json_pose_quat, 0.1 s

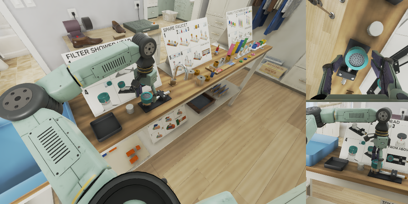R 657 -149 911, 0 0 -100, 78 63 0, 78. Camera 231 -27 1339, 64 -23 -73, -34 -94 0
{"arm": {"position": [0.657, -0.149, 0.911], "rotation": [0.000, -0.430, -0.903, 0.001], "gripper": 0.078}}

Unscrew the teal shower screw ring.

{"arm": {"position": [0.657, -0.149, 0.912], "gripper": 0.046}}
